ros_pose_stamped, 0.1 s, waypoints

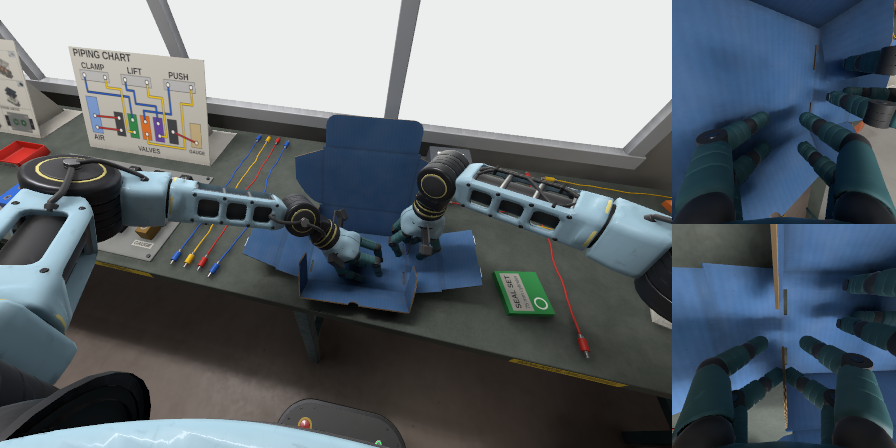R 499 -85 54, 1 4 -100, -5 100 4, 32, tips 19 -24 131, 19 24 131, -19 7 126, -19 -7 126. L 440 0 30, 4 -67 -74, 3 -74 67, 30, tips 19 23 131, 19 -23 131, -19 -23 131, -19 24 131. Base. Head 11 52. Camera 125 15 579, 61 12 -78, 20 -98 0
right_pose: {position: {x: 0.4987, y: -0.0847, z: 0.0538}, orientation: {x: -0.024, y: 0.999, z: 0.021, w: 0.006}}
right_gripper: {position: 0.0315}
right_thumb: {thumb_x: 0.0187, thumb_y: -0.0238, thumb_z: 0.1308}
right_index: {index_x: 0.0186, index_y: 0.0239, index_z: 0.1310}
right_middle: {middle_x: -0.0186, middle_y: 0.0067, middle_z: 0.1261}
right_ring: {ring_x: -0.0186, ring_y: -0.0068, ring_z: 0.1262}
left_pose: {position: {x: 0.4399, y: -0.0002, z: 0.0303}, orientation: {x: 0.934, y: 0.022, z: 0.012, w: 0.357}}
left_gripper: {position: 0.0302}
left_thumb: {thumb_x: 0.0187, thumb_y: 0.0234, thumb_z: 0.1306}
left_index: {index_x: 0.0186, index_y: -0.0230, index_z: 0.1310}
left_middle: {middle_x: -0.0186, middle_y: -0.0227, middle_z: 0.1310}
left_ring: {ring_x: -0.0186, ring_y: 0.0236, ring_z: 0.1306}
base: {forward: 0.0000, left: 0.0000, turn_left: 0.000}
head: {pan: 0.196, tilt: 0.900}

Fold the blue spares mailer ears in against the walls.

right_pose: {position: {x: 0.4861, y: -0.0862, z: 0.0362}, orientation: {x: -0.024, y: 0.999, z: 0.022, w: 0.001}}
right_gripper: {position: 0.0313}
right_thumb: {thumb_x: 0.0187, thumb_y: -0.0240, thumb_z: 0.1309}
right_index: {index_x: 0.0186, index_y: 0.0235, index_z: 0.1313}
right_middle: {middle_x: -0.0186, middle_y: -0.0071, middle_z: 0.1177}
right_ring: {ring_x: -0.0186, ring_y: 0.0068, ring_z: 0.1180}
left_pose: {position: {x: 0.4388, y: 0.0008, z: 0.0208}, orientation: {x: 0.934, y: 0.023, z: 0.010, w: 0.356}}
left_gripper: {position: 0.0535}
left_thumb: {thumb_x: 0.0187, thumb_y: 0.0236, thumb_z: 0.1304}
left_index: {index_x: 0.0186, index_y: -0.0466, index_z: 0.1328}
left_middle: {middle_x: -0.0186, middle_y: -0.0487, middle_z: 0.1330}
left_ring: {ring_x: -0.0186, ring_y: 0.0236, ring_z: 0.1304}
